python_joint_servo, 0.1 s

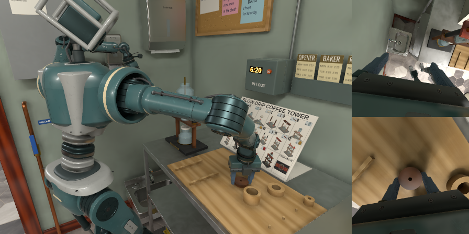R joints 71 92 -105 98 -87 45 -32, 345 -501 30, 18 12 -98, 58 -82 1, 57. L joints 136 46 -129 97 -60 66 -164, 511 226 348, 24 -19 -95, -40 -91 8, 110. Torso joints 436. Base. Camera -385 -722 566, 76 56 -33, 59 -81 -2
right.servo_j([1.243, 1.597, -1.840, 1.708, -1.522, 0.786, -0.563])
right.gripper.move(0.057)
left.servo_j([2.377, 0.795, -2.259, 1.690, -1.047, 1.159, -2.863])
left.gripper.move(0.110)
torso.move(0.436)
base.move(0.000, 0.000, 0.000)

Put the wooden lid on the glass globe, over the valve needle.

right.servo_j([1.264, 1.621, -1.806, 1.748, -1.539, 0.841, -0.537])
right.gripper.move(0.047)
left.servo_j([2.378, 0.796, -2.260, 1.691, -1.047, 1.159, -2.863])
